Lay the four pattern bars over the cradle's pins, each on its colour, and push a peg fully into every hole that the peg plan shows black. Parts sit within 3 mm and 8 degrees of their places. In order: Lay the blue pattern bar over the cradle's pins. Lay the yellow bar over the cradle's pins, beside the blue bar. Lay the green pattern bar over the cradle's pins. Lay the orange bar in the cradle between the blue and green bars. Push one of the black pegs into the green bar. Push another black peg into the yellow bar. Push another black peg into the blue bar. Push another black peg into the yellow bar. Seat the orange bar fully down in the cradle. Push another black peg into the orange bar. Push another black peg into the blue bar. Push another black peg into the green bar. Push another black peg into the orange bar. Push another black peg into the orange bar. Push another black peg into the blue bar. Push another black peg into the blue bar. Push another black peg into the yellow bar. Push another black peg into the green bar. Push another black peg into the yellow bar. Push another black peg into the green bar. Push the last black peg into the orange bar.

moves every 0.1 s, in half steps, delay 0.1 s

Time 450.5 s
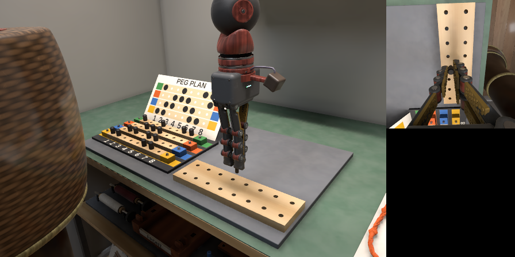C523 R513571386500600498434499425011e483401384

R440498595
R440498595
R440498595
R440498595
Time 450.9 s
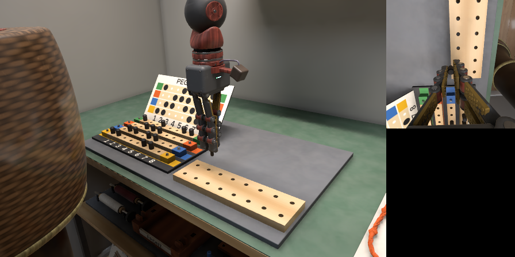C523 R501571406500600498434499425011e476400400

R440498595
R439500593
R444502589
R458512568
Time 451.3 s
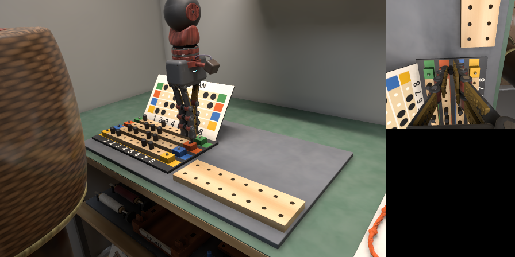C523 R489571426500600498434499425011e468400416

R473518545
R486514521
hold
hold
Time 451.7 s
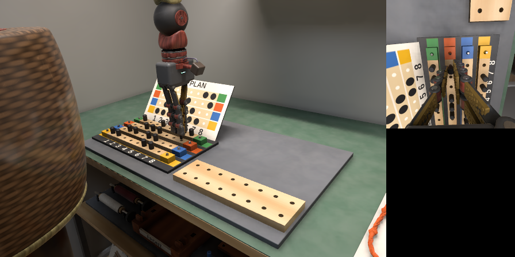C523 R484574434500600499434499425011e466403421

hold
R497500499
R498504501
R498506501
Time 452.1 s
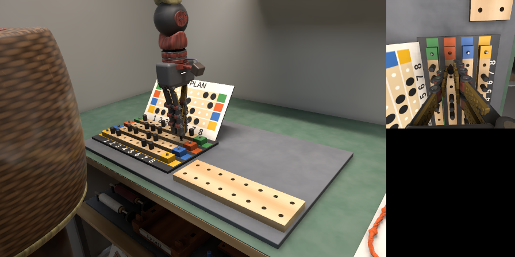C523 R484575434500600499434499425011e467403421

R500506500
R497510499
R496516497
R496524497
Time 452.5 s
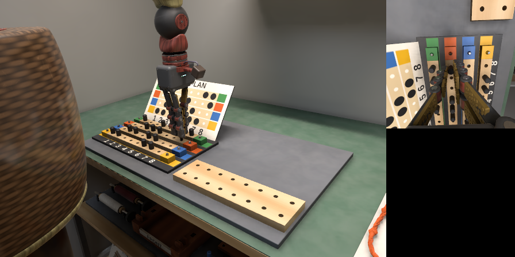C523 R484577434500600499434499425011e467405422

R496528497
R496522497
hold
hold
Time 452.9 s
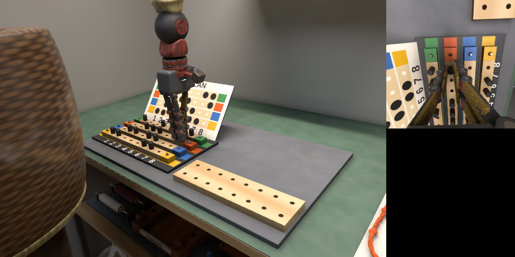C523 R484579434500600499434500425011e468407422

R496508497
R496502497500502500510
R496500497500502500509
R496500497500500500500
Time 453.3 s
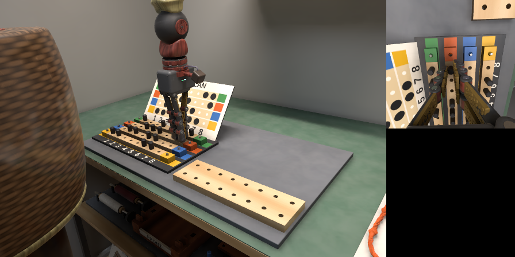C523 R484579434500600499434500425011e468407422

hold
hold
hold
R497492499500500500506
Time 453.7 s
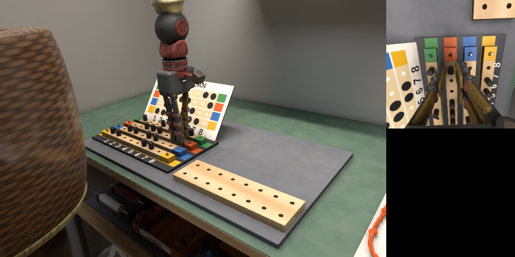C523 R484579434500600499434499425021e468407422

R497474499
R497450499500500500540
R495422494500500500540
R489406487500500500540
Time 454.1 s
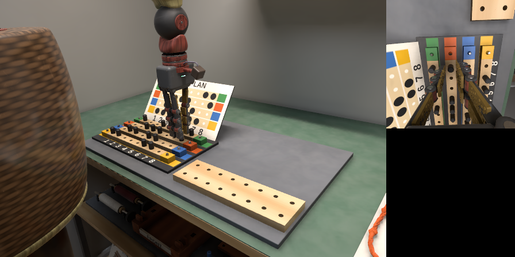C523 R484573434500600499434499425030e465399420

R481400480500500500540
R477406476500500500540
R480424479498500501540
R486446485498500501535
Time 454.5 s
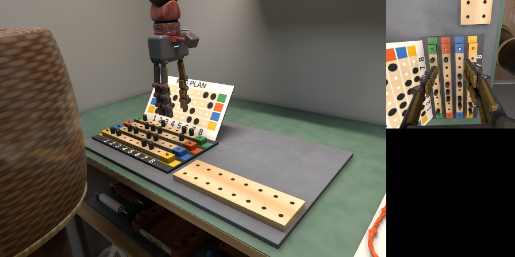C523 R481553430501600500434500425065e455383411

R491472491
hold
R497498499
hold
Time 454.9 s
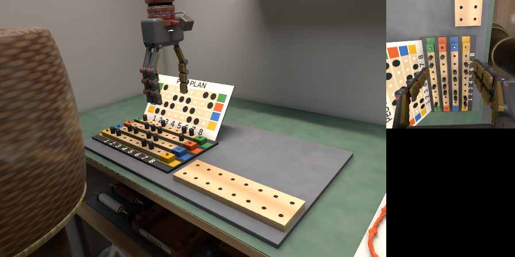C523 R480548429500600499434499425095e453380410

hold
hold
hold
hold
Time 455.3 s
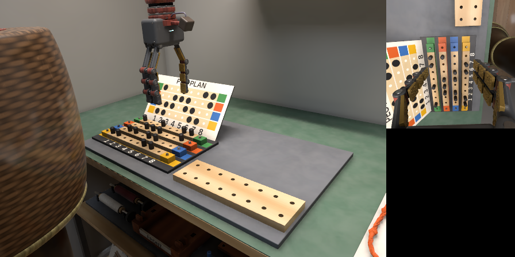C523 R480548429500600499434499425095e453380410

hold
hold
hold
hold
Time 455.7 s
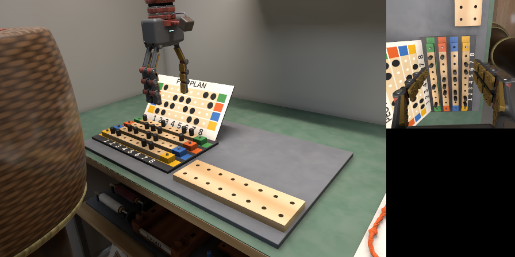C523 R480548429500600499434499425095e453380410

hold
hold
hold
hold
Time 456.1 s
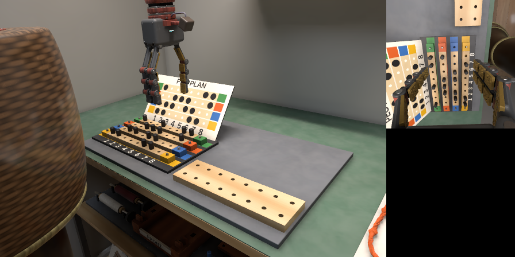C523 R480548429500600499434499425095e453380410

done
